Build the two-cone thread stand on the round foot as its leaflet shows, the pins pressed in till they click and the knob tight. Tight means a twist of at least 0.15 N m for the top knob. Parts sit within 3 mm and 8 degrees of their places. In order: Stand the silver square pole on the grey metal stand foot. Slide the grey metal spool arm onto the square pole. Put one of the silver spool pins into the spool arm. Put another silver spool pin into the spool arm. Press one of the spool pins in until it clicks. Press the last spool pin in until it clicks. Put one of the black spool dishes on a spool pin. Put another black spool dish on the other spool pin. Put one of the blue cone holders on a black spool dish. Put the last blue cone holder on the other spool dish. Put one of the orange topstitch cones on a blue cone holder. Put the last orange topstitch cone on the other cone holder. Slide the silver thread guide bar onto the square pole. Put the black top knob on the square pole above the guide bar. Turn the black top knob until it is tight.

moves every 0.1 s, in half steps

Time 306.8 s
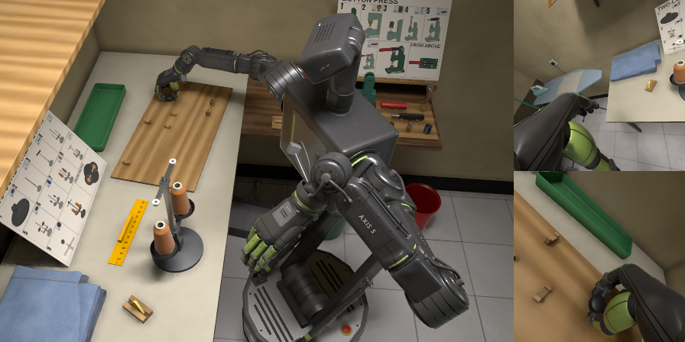C549 R422823623500600500400500505025t515526625i524565626m507567625r490540566l479539559e514762594 L517718386500600500589499546096t515512623i521394624m504394625r487393622l472396602e590705352

Rt500500499i500494500m500501500
Rt500505499i499498499m500499499
Rt501510497i499497498m500496498r500500498l500500499
Rt501511498r500500497l500500497
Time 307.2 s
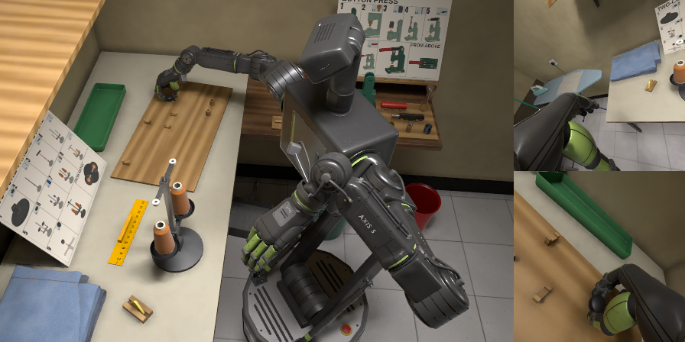C549 R422823623500600500400500505024t515527624i524564625m507567625r490540566l479539559e514762594 L517718386500600500589499546096t515512623i521394624m504394625r487393622l472396602e590705352

Rt501509498i499496499l501500497
Rr500500497
Rr500500497l501501498
Rt500508498l500500498
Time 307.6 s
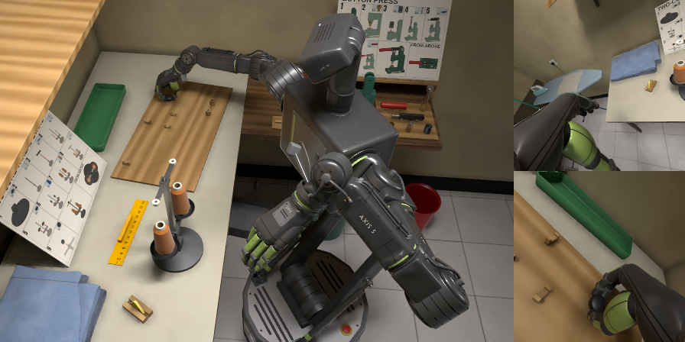C549 R422823623500600500400500505023t515528624i524565626m507567625r491540561l479540555e514762594 L517718386500600500589499546096t515512623i521394624m504394625r487393622l472396602e590705352

Rr500500497l500500498
R501494498l500500498
R501472498
R502446495r499501498l500501498e511488509
